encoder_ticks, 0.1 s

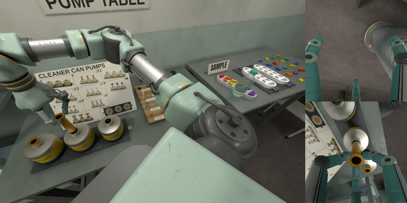R joints 99 14 -86 89 -121 119 117, 500 -16 217, 0 0 -100, -13 99 0, 30, tips 0 -23 146, 20 12 146, -20 11 146. L joints 98 84 -82 135 -122 125 -63, 301 384 188, 0 0 -100, 33 -95 0, 142, tips 0 82 147, 71 -41 147, -71 -41 147. Torso joints 446. Base. Head -50 48. Camera 76 -58 567, 43 -52 -74, -77 -64 0
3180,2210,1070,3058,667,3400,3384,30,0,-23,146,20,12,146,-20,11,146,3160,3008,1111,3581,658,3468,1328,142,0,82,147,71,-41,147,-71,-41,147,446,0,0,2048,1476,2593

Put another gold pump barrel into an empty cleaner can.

3174,2204,1062,3046,667,3401,3376,16,0,-9,140,2,0,137,-4,3,138,3160,3008,1111,3581,658,3468,1328,142,0,82,147,71,-41,147,-71,-41,147,446,0,0,2048,1476,2593
